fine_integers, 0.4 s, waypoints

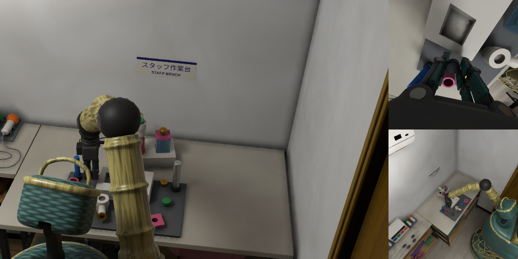R 724 27 102, 1 0 -100, -99 -10 -1, 27. Camera -860 -258 1481, 81 -4 -59, 1 -100 7
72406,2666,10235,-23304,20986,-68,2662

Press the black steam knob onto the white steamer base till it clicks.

70684,-8109,12814,-27777,14684,-10,1700
